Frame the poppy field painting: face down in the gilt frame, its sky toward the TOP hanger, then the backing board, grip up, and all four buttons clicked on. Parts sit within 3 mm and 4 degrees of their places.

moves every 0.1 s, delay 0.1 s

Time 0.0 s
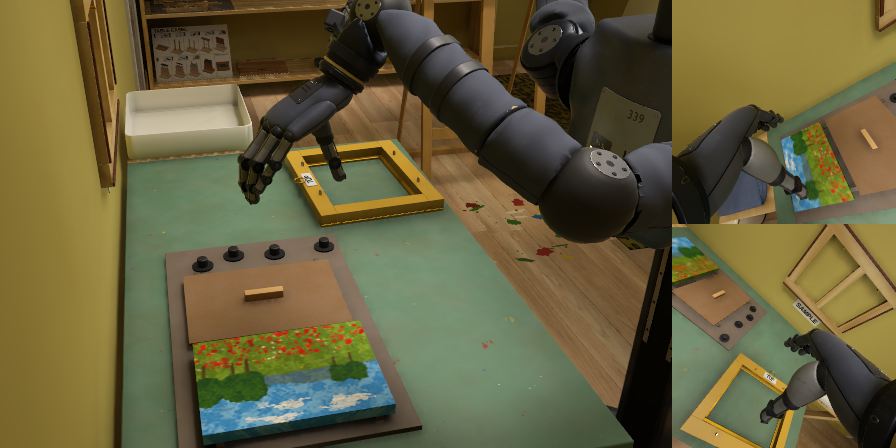C529 R517595583500600500406500465096t515488623i521606624m504606625r487607622l472604602e607552635 L488602466500600500594500535096t515512623i521394624m504394625r487393622l472396602e562584420

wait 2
R498502500499501500500
R496506500e494507505
R493511500498502499500e489513509
R490515499496503499500e485517510
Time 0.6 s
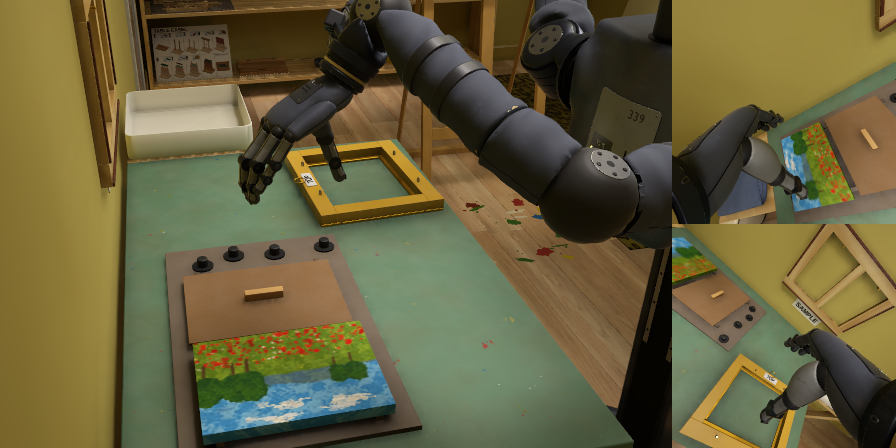C529 R516596583500600499406500466096t515488623i521606624m504606625r487607622l472604602e606553636 L488602466500600500594500535096t515512623i521394624m504394625r487393622l472396602e562584420

R487519497495504499500e481520511
R485522493495504500500e477524512
R484525489495504500500e472528512
R482527485494504500500e468531510
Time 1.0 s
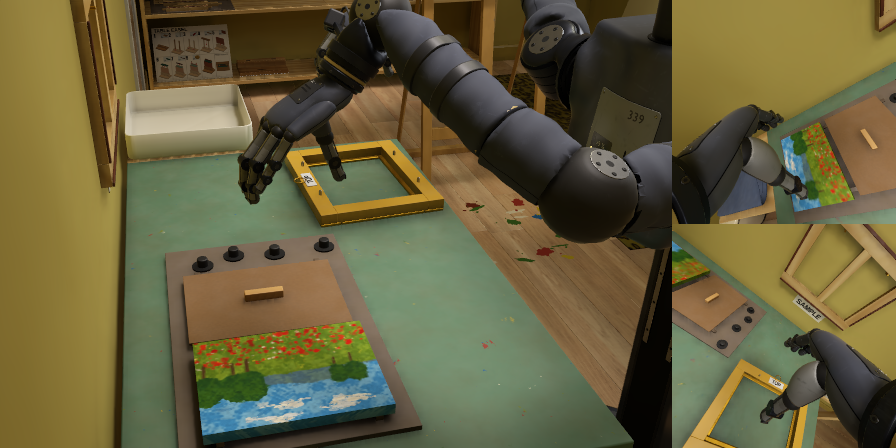C529 R510605581501600491404499472096t515488623i521606624m504606625r487607622l472604602e598561641 L488602466500600500594500535096t515512623i521394624m504394625r487393622l472396602e562584420

R480529479493504500500e464534508
R479530472493504501500e460536504
R480529465492503501500e457536499
R482526458491502502500e456538495
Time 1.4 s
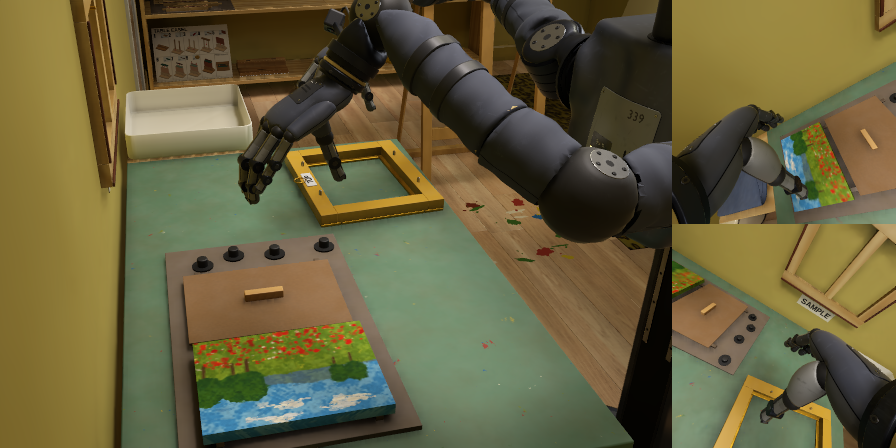C529 R501618571500598481403496478096t515488623i521606624m504606625r487607622l472604602e582576644 L488602467500600500594500535096t515512623i521394624m504394625r487393622l472396602e562584420

R484523451491501503500
R487520445491500504500
R490516441490500504500e453533481
R495511438489499504500e456530475
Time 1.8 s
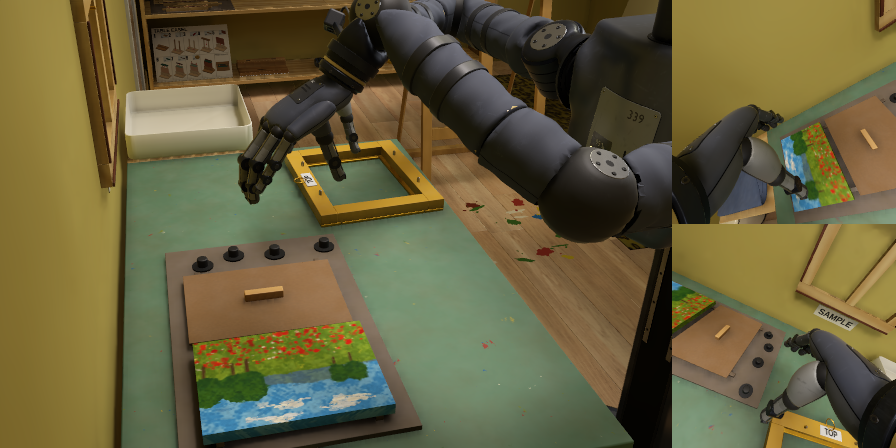C529 R494627548496594467403489480096t515488623i521606624m504606625r487607622l472604602e563592640 L488602466500600500594500535096t515512623i521394624m504394625r487393622l472396602e562584420

R500506437489498505500e459525473
R505503437489497505500e462523471
R508498439488496505500e466520469
R512495443488496505500e470516468
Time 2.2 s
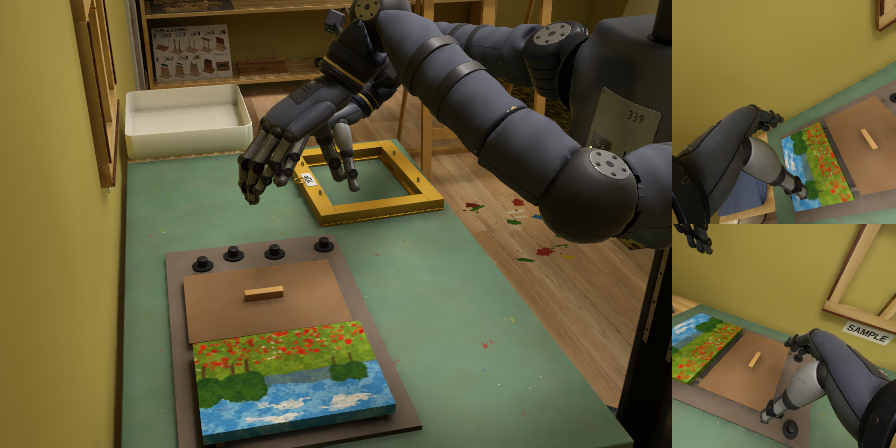C529 R494629520492587452405479479096t515488623i521606624m504606625r487607622l472604602e544604628 L488602466500600500594500535096t515512623i521394624m504394625r487393622l472396602e562584420

R515493448489495504500e474513469
R516492454490495504500e478510471
R516492462492496503500e482508474
R515492469493497502500e485505479
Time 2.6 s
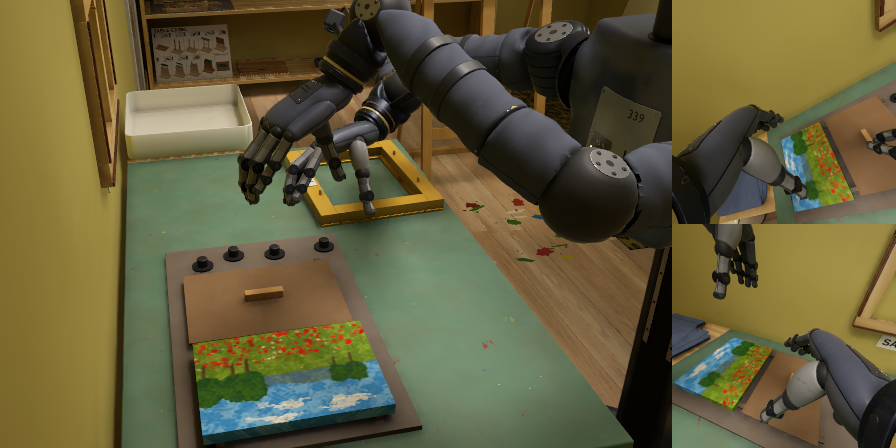C529 R500626498490578439408470476096t515488623i521606624m504606625r487607622l472604602e532609615 L488602466500600500594500535096t515512623i521394624m504394625r487393622l472396602e562584420

R512494477494497502500e490504484
R509496485496497501500e494502490
R505497492
R502499498499500500500
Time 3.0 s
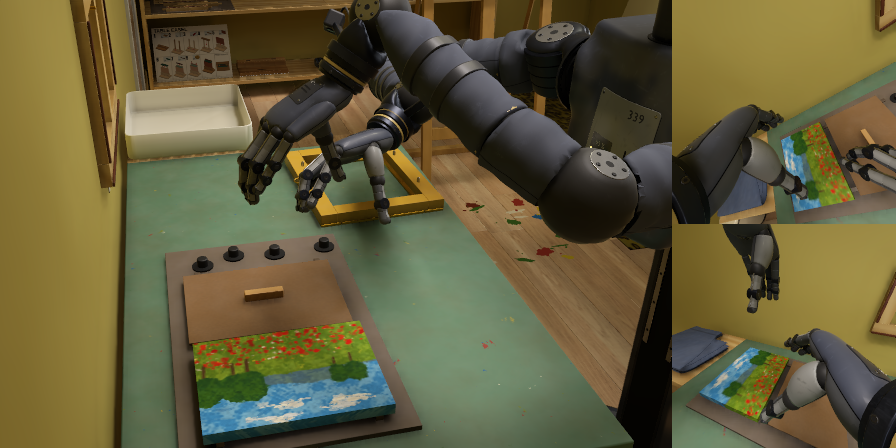C529 R505624489491574433409466475096t515488623i521606624m504606625r487607622l472604602e527611608 L488602466500600500594500535096t515512623i521394624m504394625r487393622l472396602e562584420

hold
hold
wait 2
Ri498500500m500487500r500495501
Ri496500500m500461491r500472499l501485506
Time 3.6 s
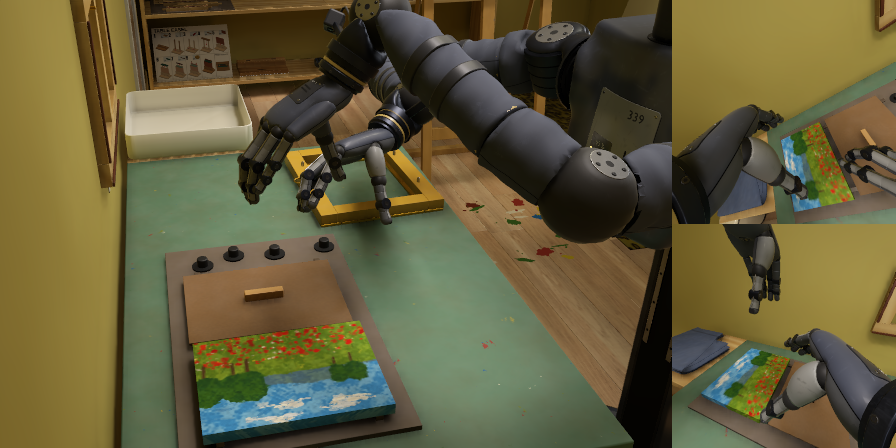C529 R505624489491573432409466475096t515488623i521606624m504606625r487607622l472604602e527611607 L488602466500600500594500535096t515512623i521394624m504394625r487393622l472396602e562584420

Ri495500500m501444468r501440477l505454502
Rm502454454r502442452l507437477
Ri498500500m502478460r505467448l506453454
Rr502492471l504482458
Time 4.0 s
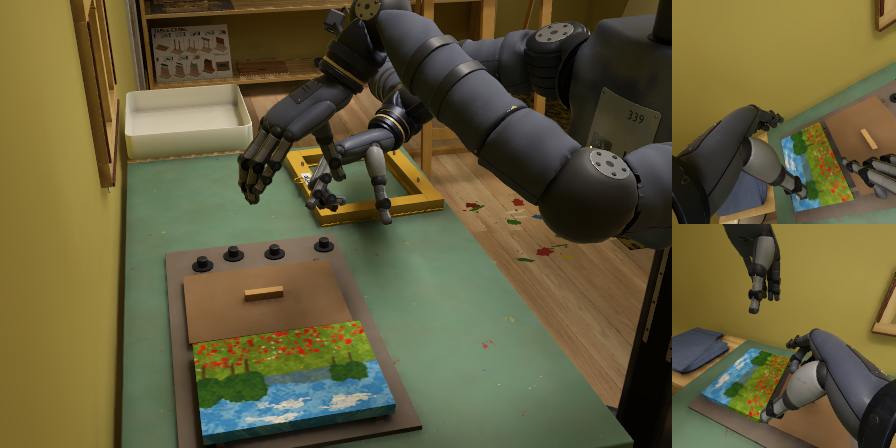C529 R505624489491573433409466475074t515488623i516604624m505549595r488547599l474557603e527611607 L488602466500600500594500535096t515512623i521394624m504394625r487393622l472396602e562584420

hold
Rr500500498l501500496
R497501499t500506501i500494501r500501496l501501497 L499502498500500501500t500494501i500506501m500507500r500507500l500505503
R491503496t500512501i500489501 L497507492501501502500t500489501i500512501m500512500r500512500l500509505
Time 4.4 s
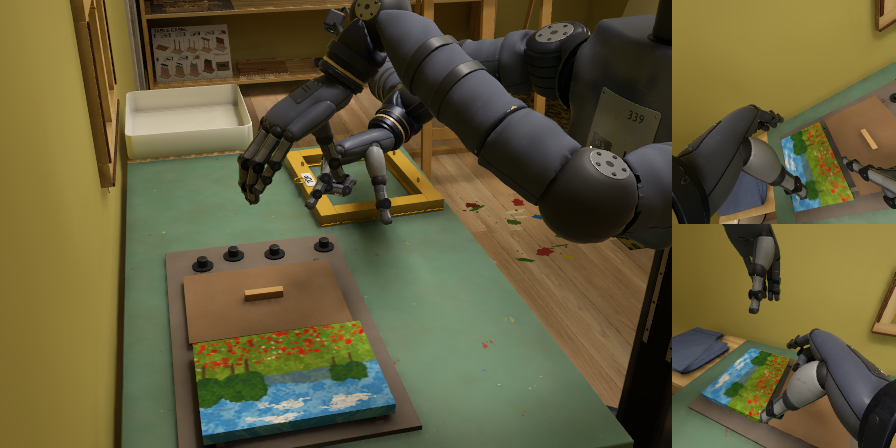C529 R505624489491573433409466475072t515488623i515606624m506544575r490540570l479538562e527611607 L488602466500600500594500535096t515512623i521394624m504394625r487393622l472396602e562584420

R484507493t500513501l500501498 L493514484502503505500t500488501i500513501m500512500r500512500l500509504
R474512489t500506500i500493500 L488522475504505508500t500495501i500502500m500501500r500506500l501504502
R465515486t500503501i500495501 L485528467505506510500t501475500i500512501m500506500r500505500l501503501
R459518484t500519500i500479500m500500498r500500498l500500499e493504484 L482532463505507511500t500497500i500501500m500501500r500503500l500502501
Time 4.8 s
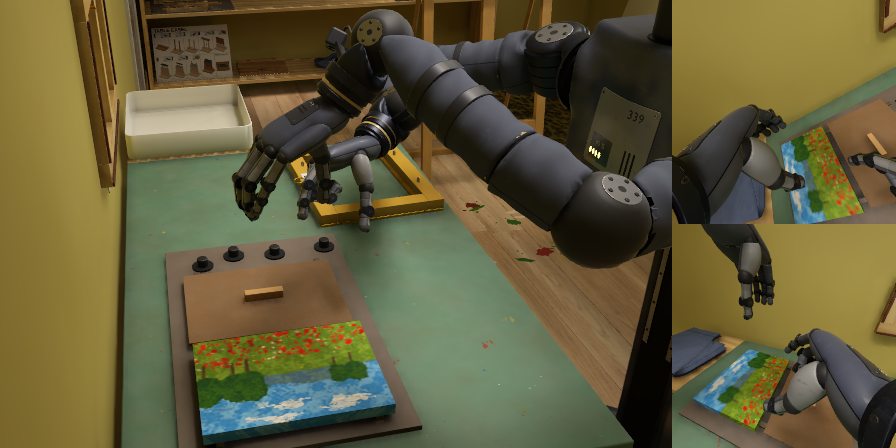C529 R498627486491573433409466475053t515501624i516594625m506544575r490540566l479539559e526613605 L484607460493600503595505531079t515500625i521407626m504405625r488406622l472405607e566590414

R456519484500500501500t500502500i500498500m500499500r500499500l500500501e492503482 L481535461505508512500t501476498i500513500m500509499
R455518484t500498499r500500501l500500501 L481536461506507513500t499510499i500497499m500502500
R455519483i500510500m500500501r500500501l500500501 L482536460506507513500
R455519482 L481535460506507513500
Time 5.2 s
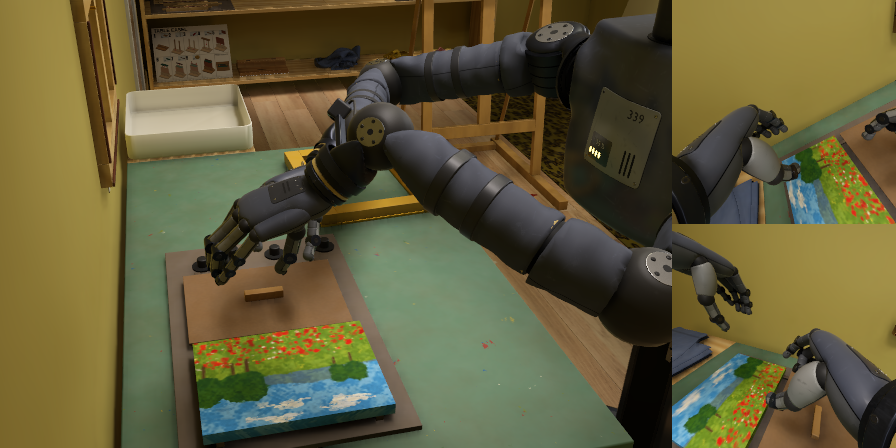C529 R480635479491573433410466474044t515506625i515587626m506543574r490540566l479539560e523615597 L476622445477597513596520522054t516483625i521416626m504411625r488409622l472407608e576604402

R455519483 L481536461506508513500m500499500e519524490
R455518483 L480536461506508513500
R457518484e491495468 L481535463506507512500
R463519486 L484533467505506511500
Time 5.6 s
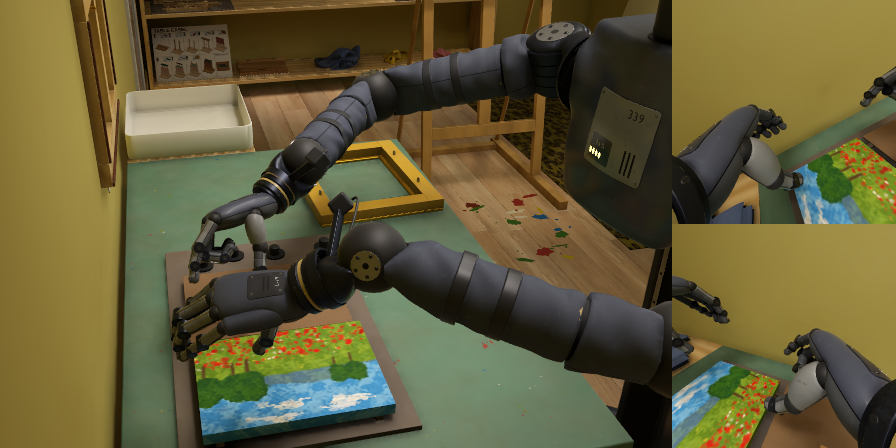C529 R460643472491573433410466474049t515503624i515591626m506544574r490540566l479539560e519616585 L467637428462589524593535513072t515497624i521410625m504409625r488409622l472407608e584615398

R473518490 L487529474503504509500
R486517495 L493524486501502505500
R496513499 L498516497
R500507501 L500507501
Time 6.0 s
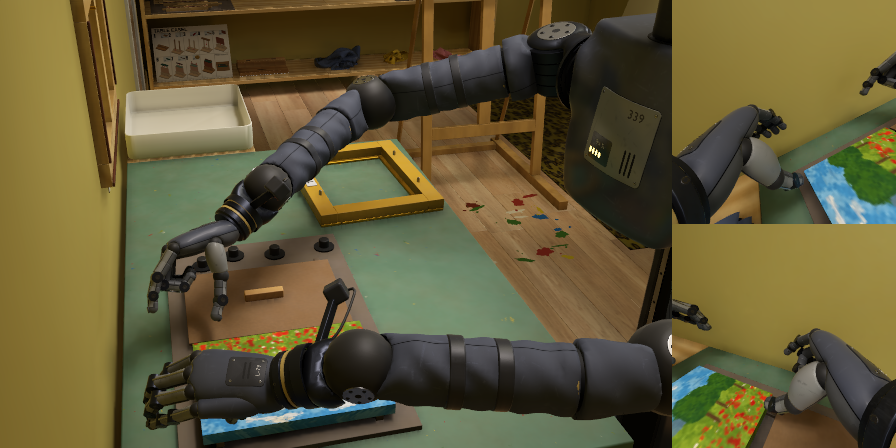C529 R448651467491573433410466474049t515503624i515591626m506544574r490540566l479539560e517616574 L461650417454583532588546509072t515497624i521410625m504409625r488409622l472407608e584622401

hold
hold
R501507500 L500507501
R501513500 L500513501
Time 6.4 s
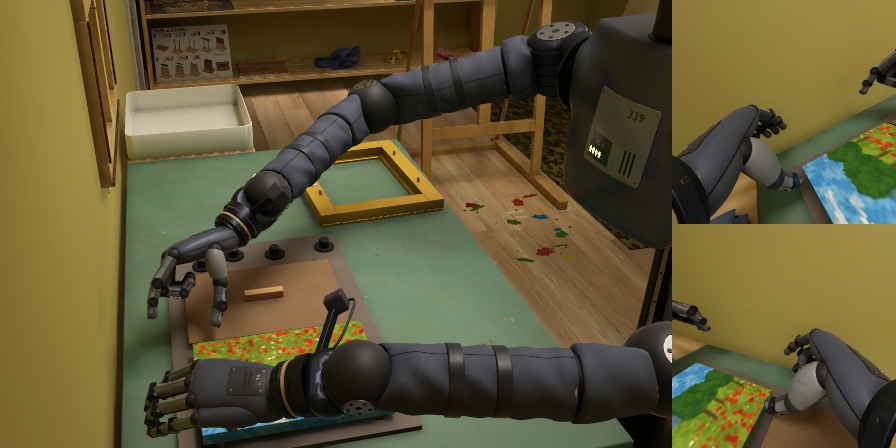C529 R448653468491573433410465475049t515503624i515591626m506544574r490540566l479539560e517617574 L461652417454583532588546509072t515497624i521410625m504409625r488409622l472407608e584624402

R501516499 L500516501
R501513498 L500513501
R501508497 L500508503
R501502496 L499502505
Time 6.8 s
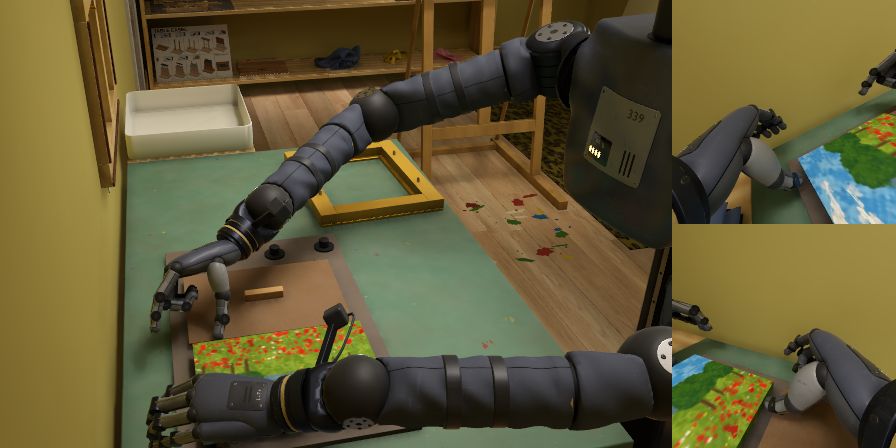C529 R449659467491573433410466475049t515503624i515591626m506544574r490540566l479539560e518621573 L461658418454583532588546509072t515497624i521410625m504409625r488409622l472407608e584626404

R502500495 L499500506
R501499495 L499498506
R500493496 L498492504
R499484497 L497484502t503499500
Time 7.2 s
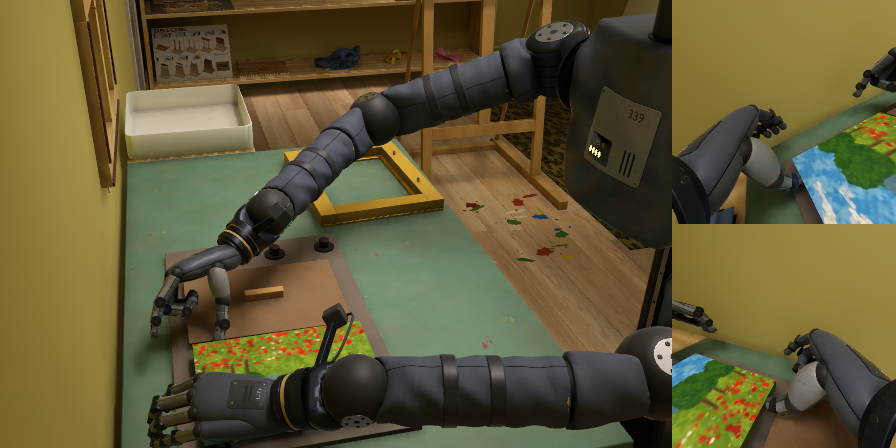C529 R449659466491573433410466475050t514502624i515591626m506544574r490540566l479539560e518622571 L460658420454583532588546509073t512498624i521410625m504409625r488409622l472407608e583627404

R497471497 L495472500t504498500
R495461497t504502501e492472501 L494461500t505498500
R494455498 L494454500e493476494
R495452498t505502501 L495453500t506498501e493475495
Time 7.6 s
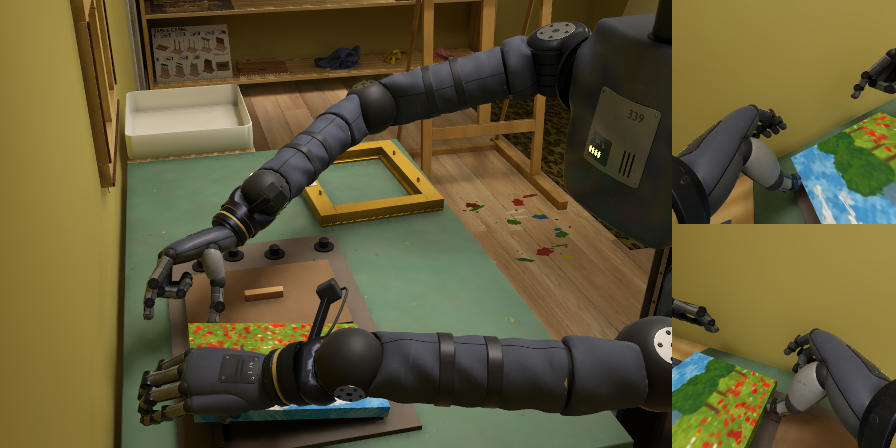C529 R448649465491573433410465475051t512501624i515591626m506544574r490540566l479539560e516614571 L458647420454583532588546509073t512498624i521410625m504409625r488409622l472407608e581622403

R496450498t505502501 L495451499e493475497
R496450498 L495451500t506498501e492476499
R497454498t506503500 L496454500e492477500
R497459498 L496459500t506499500e492479502
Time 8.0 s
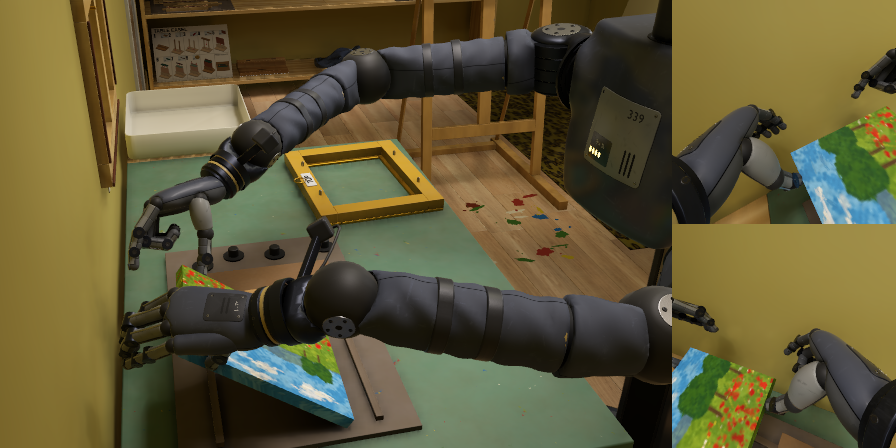C529 R445629464491573433410465475050t513502625i515591626m506544574r490540566l479539560e514601572 L456627419454583532588546509072t514497624i521410625m504409625r488409622l472407608e578611401

R497468498 L497468501e494483502
R500478498 L499479502
R508488500 L507490503
R517495502 L517496505
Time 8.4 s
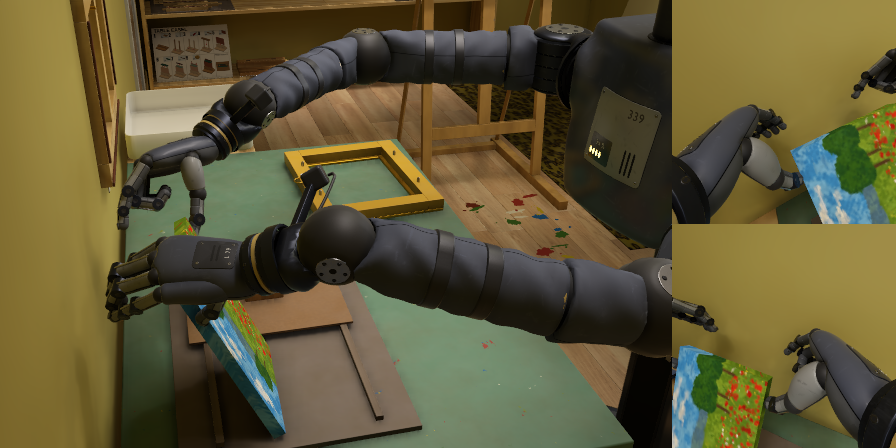C529 R444616464491574433410466474049t514503624i515591626m506544574r490540566l479539560e513593571 L455614419454583531588546509072t515497624i521410625m504409625r488409622l472407608e576604402

R530499506 L529499508t505499501
R540501508t505501500 L539501511501500500500
R546503510t504500500 L545504512
R548506511e506510526 L547508513t506501500
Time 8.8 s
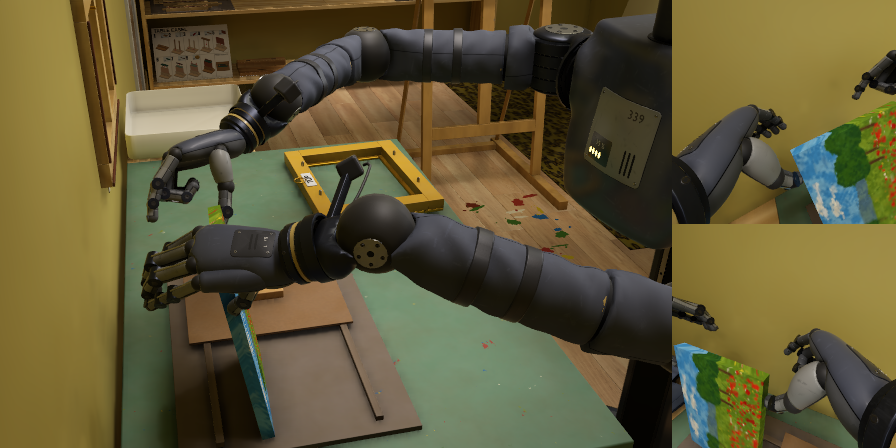C529 R456615466491573433410465475047t516505624i515591626m506544574r490540566l479539560e514595579 L466613421453583531588546509071t515496625i521410625m504409625r488409622l472407608e586606394

R547510511t502499500e506508523 L547512514
R546514510t501499500 L546516514
R545520510 L544521513t505501500e538508486
R543524509t501500501 L542525512e539507488
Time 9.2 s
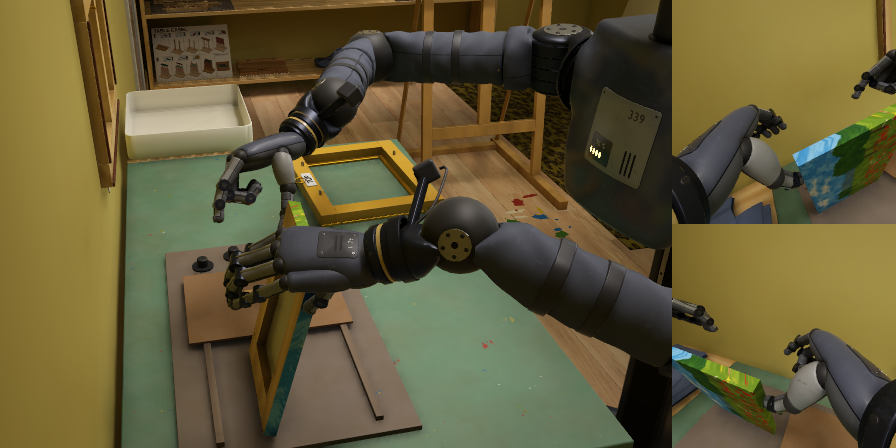C529 R476618471491573433410465475049t517503624i515591626m506544574r490540566l479539560e517599589 L487617426454583531588546509072t515497625i521410625m504409625r488409622l472407608e603610385

R539529509t500500501 L539530511
R536533508t500501500 L536534509
R531538507 L530539508t503499500
R526542506e509526505 L525542507
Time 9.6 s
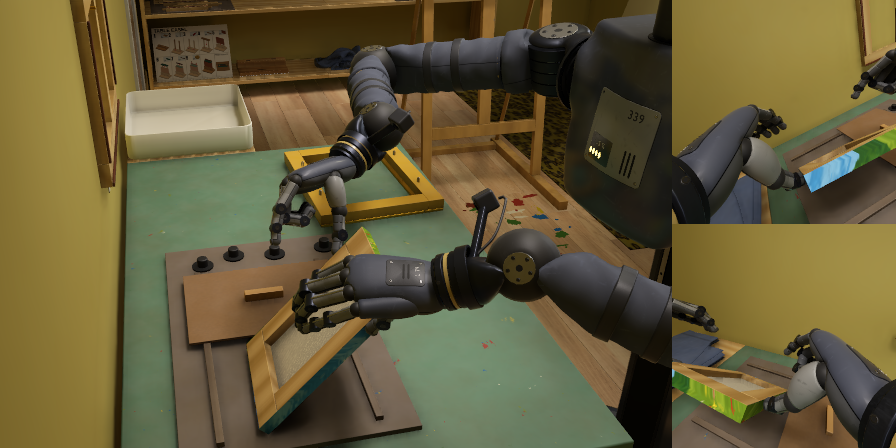C529 R491628474491573433410465475050t516502625i515591626m506544574r490540566l479539560e520609594 L502627430454583532588546509073t517498624i521410625m504409625r488409622l472407608e618614381

R519544504e509525503 L519543505t501498500
R514542503t502502500e510526502 L514542503
R508535501e508521500 L508535502
R503526500 L503527501t501499500
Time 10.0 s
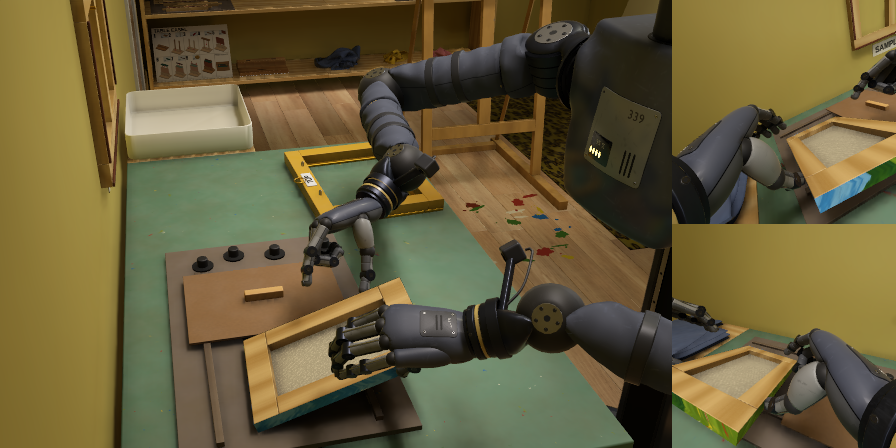C529 R501646477491573433410465475050t515502624i515591626m506544574r490540566l479539560e524620596 L511644432454583532588546509073t517498624i521410625m504409625r488409622l472407608e627620381

R500519500 L500520501t500499500
R500516500 L500515501
R500509500 L500508500
hold
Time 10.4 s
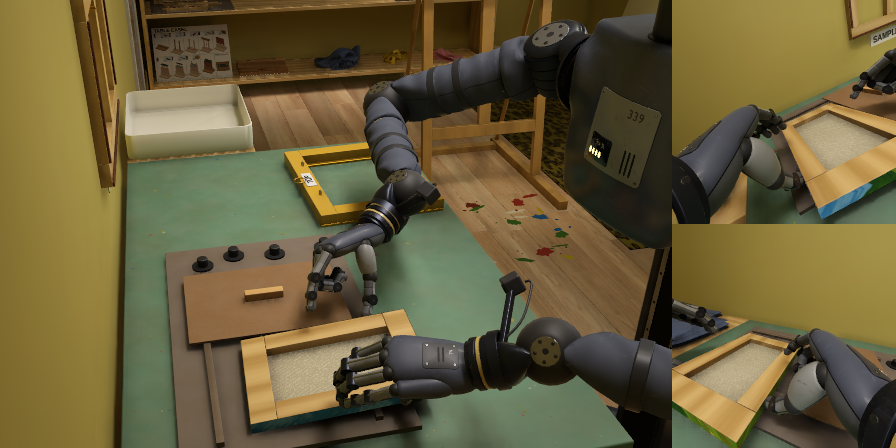C529 R502658477491573433410465475049t515503624i515591626m506544574r490540566l479539560e526625596 L513656432454583532588546509072t515497624i521410625m504409625r488409622l472407608e629625383

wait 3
Rt501500501
L499499500t501499501
hold
hold
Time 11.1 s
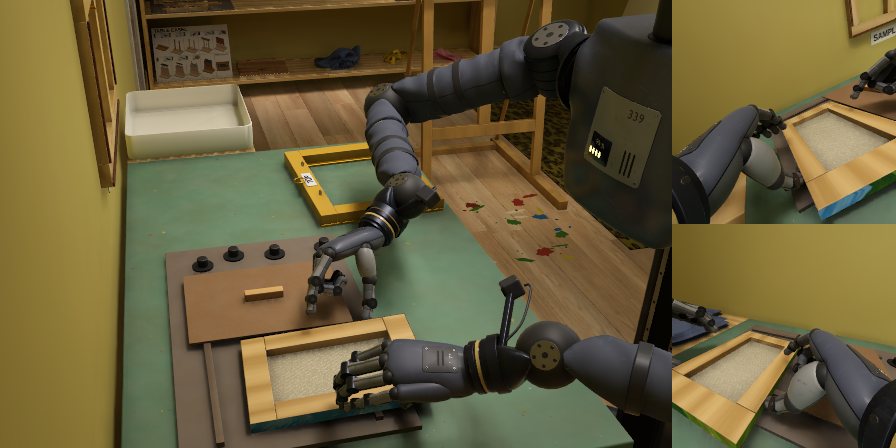C529 R502658477491573433410465475049t515503625i515591626m506544574r490540566l479539560e527626596 L513657432454583532588546509073t515497624i521410625m504409625r488409622l472407608e629625383

Lt501498500
hold
R499499503 L501499497
R497497510t501500500 L502498491
R495488512 L502490488
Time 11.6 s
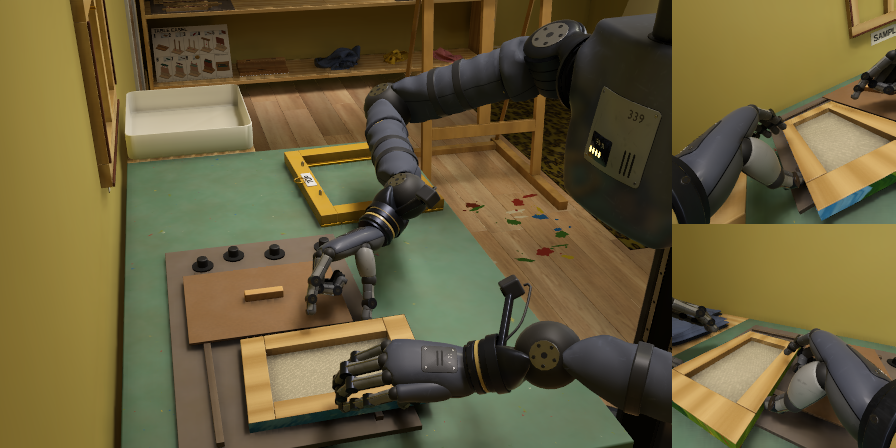C529 R502658477491573433410466475049t515503625i515591626m506544574r490540566l479539560e527626597 L513657432454583532588546509071t515496625i521410625m504409625r488409622l472407608e629625383

R494474509t499500500 L500478489t499501500
R497465502502497501500e491473504 L501468487499499499500
R503465494505492502500e487467497 L507464482498499496500
R509471486507488504500 L518467476496498493500
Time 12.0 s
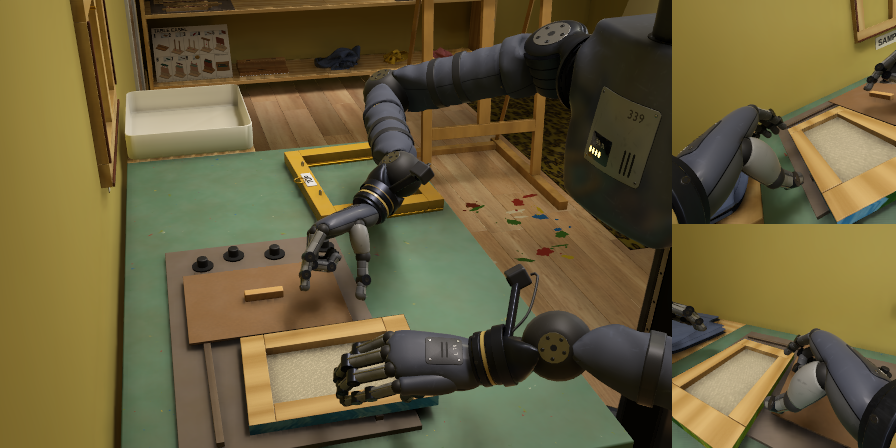C529 R500649481492574433410465473049t515503625i515591626m506544574r490540566l479539560e526619600 L513648427454583531589545509072t515497625i521410625m504409625r488409622l472407608e630618380

R514481480508485504500 L528477471494497490500
R516489477508484504500 L534485468493496488500
R517491477508484504500 L535488468493496487500
R517492478508484504500e489474478 L535488468493496487500
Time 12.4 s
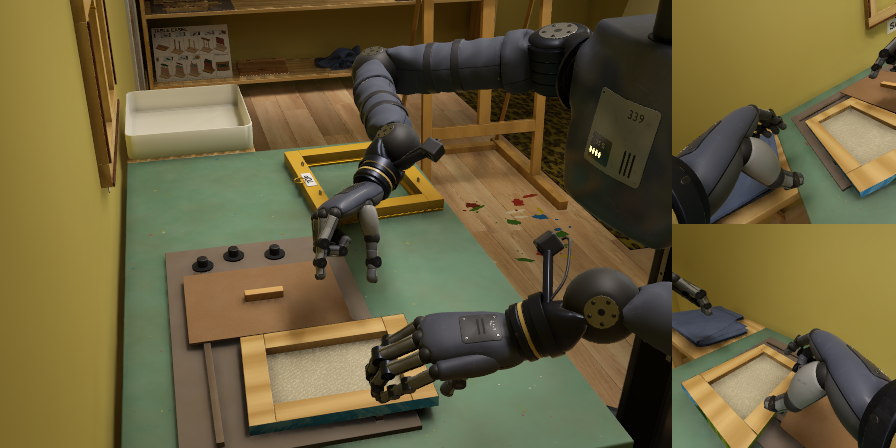C529 R505640473500581441420465452049t515503625i515591626m506544574r490540566l479539560e520607595 L524638414465591523594534510072t515497625i521410625m504409625r488409622l472407608e639605377

R515493479508484505500e490471475 L535488469493496487500
R512495480508484505500 L535489468493496487500
R509497481509484504500 L535489468493496487500
R505499483509484504500 L533489469493497488500
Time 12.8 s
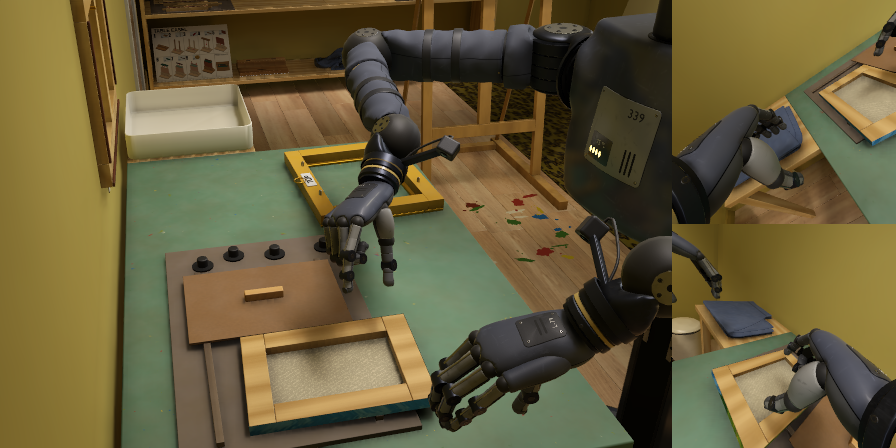C529 R512638464507588452437467430049t515503625i515591626m506544574r490540566l479539560e515596585 L540633400482598511598517514072t515497625i521410625m504409625r488409622l472407608e651596378

R502502485508484505500 L529490473494497489500
R500505488508484504500 L523492479496497491500
R497507489509484504500 L516495485497498494500
R492509490509485505500 L509497491498499497500
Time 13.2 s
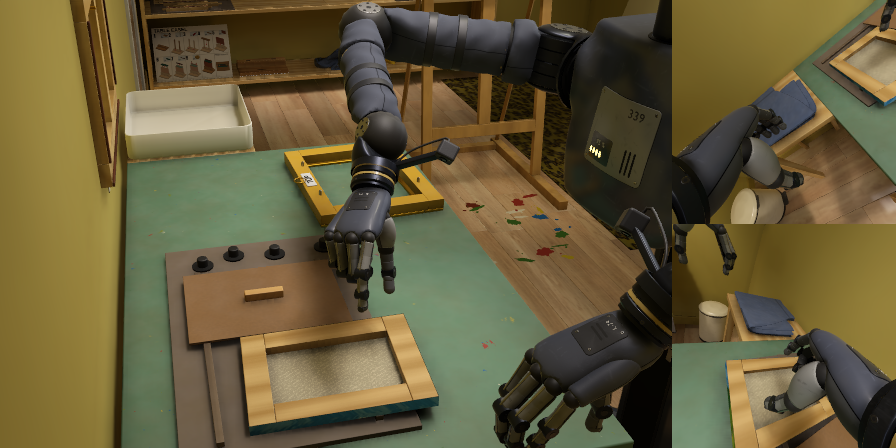C529 R513639458512593466458474413049t515503625i515591626m506544574r490540566l479539560e514582574 L553629388497600502598503517072t515497625i521410625m504409625r488409622l472407608e657593380

R488511492508485505500e499502480
R486514494508484504500
R485517496508483504500
R485517496508483505500
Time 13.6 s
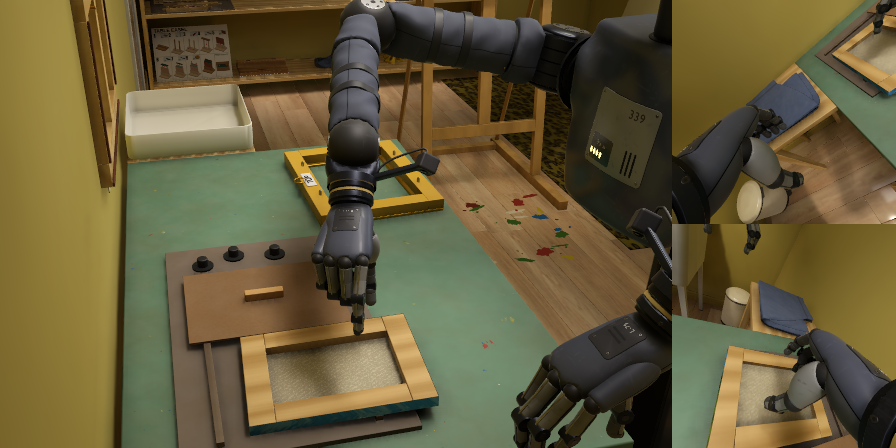C529 R509644455511598481480484403049t515503625i515591626m506544574r490540566l479539560e514580565 L556628385499600500598501518072t515497625i521410625m504409625r488409622l472407608e659592380

R485517495508484505500
R485516495508485504500
R485516497507486504500
R489516498505489504500
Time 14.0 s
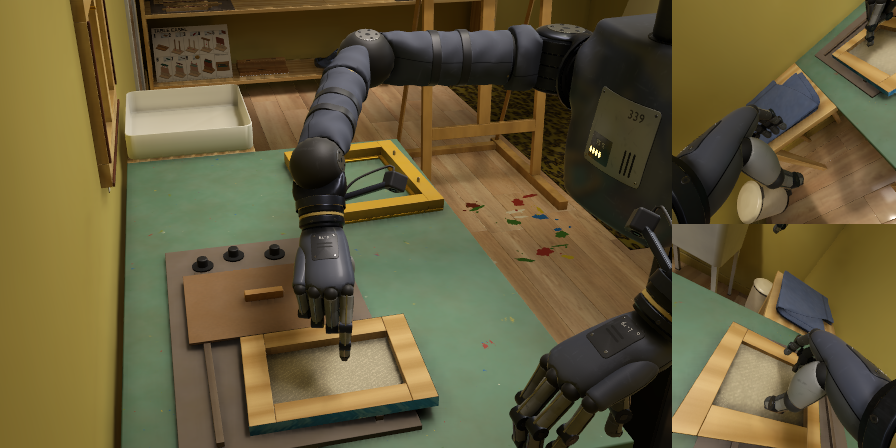C529 R502651454508600496504495400049t515503625i515591626m506544574r490540566l479539560e513591556 L555628385499600500598501518072t515497625i521410625m504409625r488409622l472407608e659592380

R495516499503494502500
R499513500
R500506500
hold
